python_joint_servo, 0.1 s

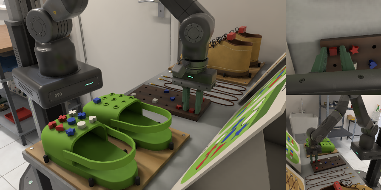R joints -22 53 80 0 47 -81, 591 145 20, 0 1 -100, -98 -22 0, 25. Torso joints 418. Camera 926 -365 365, -65 61 -45, 70 72 -4
arm.servo_j([-0.382, 0.929, 1.388, 0.007, 0.820, -1.413])
arm.gripper.move(0.025)
torso.move(0.418)

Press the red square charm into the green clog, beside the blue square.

arm.servo_j([-0.382, 0.929, 1.388, 0.006, 0.822, -1.414])
arm.gripper.move(0.000)
